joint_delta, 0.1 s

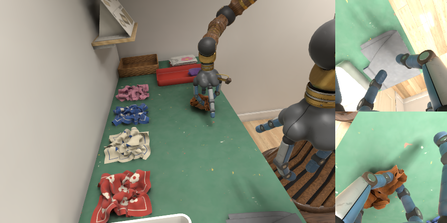R joints 39 54 -102 102 52 -87 69, 575 -69 74, 0 0 -100, 100 -3 0, 2, tips 0 -6 178, 116 0 177, 0 16 177, -116 0 177. L joints 94 65 -92 113 66 -97 33, 502 555 238, 0 0 -100, -97 -24 0, 35, tips 0 27 179, 146 0 157, 0 -27 179, -146 0 158. Torso joints 478. Base. Camera 788 893 644, -1 -85 -52, -99 7 -10

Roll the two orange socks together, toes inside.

R518509508530510481505498t500519487i500500500m500473483r500500500 L500500500500500500500501t500500500i500500500m500500500r500500500 B500500500
